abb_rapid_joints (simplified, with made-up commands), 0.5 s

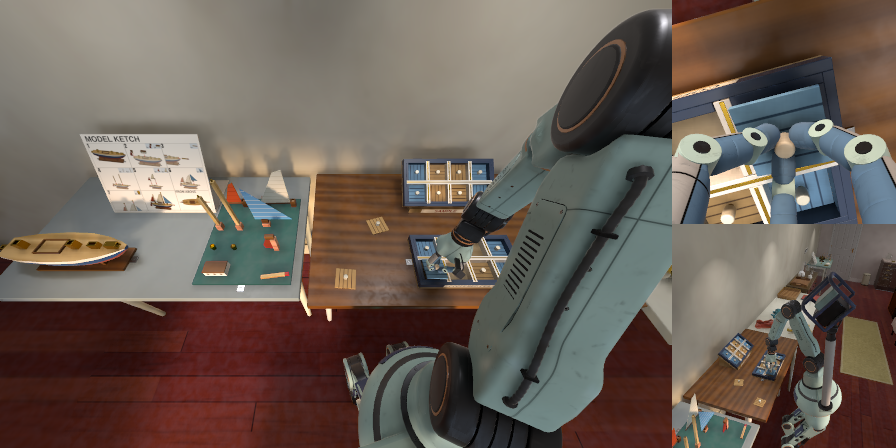R joints 36 23 132 17 27 -84, 256 -186 64, -6 11 -99, 85 53 1, 9, tips 0 -12 146, 11 6 146, -11 6 146. Torso joints 274. Base. Camera 43 193 713, 56 -14 -82, -24 -97 0
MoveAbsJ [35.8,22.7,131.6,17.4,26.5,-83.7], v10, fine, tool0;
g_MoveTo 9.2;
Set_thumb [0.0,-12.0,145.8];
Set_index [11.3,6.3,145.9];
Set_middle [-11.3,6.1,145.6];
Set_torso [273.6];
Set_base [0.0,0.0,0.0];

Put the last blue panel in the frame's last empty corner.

MoveAbsJ [34.9,24.2,131.4,16.8,24.7,-82.0], v30, fine, tool0;
g_MoveTo 0.0;
Set_thumb [0.0,-2.9,141.2];
Set_index [-1.1,-1.0,138.5];
Set_middle [0.7,-0.3,139.1];
Set_base [-0.1,-0.1,0.0];
